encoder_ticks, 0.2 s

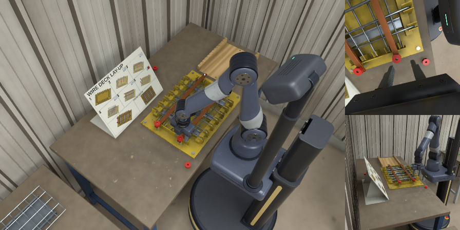R joints -30 22 115 0 42 122, 334 159 961, 1 0 -100, -100 4 -1, 46. Torso joints 551. Base. Camera -95 801 2220, 35 -46 -81, -80 -61 0
1705,2303,3362,2048,2522,3439,46,551,0,0,2048

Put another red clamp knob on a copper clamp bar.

1636,2271,3381,2048,2539,3223,46,551,0,0,2048
